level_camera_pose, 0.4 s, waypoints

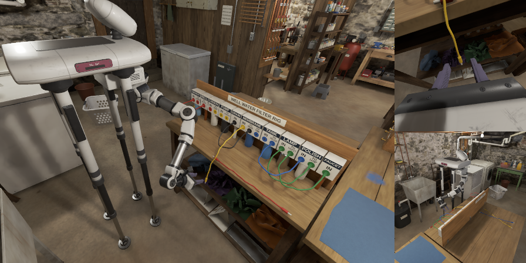R 38 832 690, 67 51 54, 62 1 -78, 48. Base. Camera 1625, 2 59 81, 100 -4 0
R509708422567551554562501422048 B500500500

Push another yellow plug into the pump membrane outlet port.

R512721425566549557565500424048
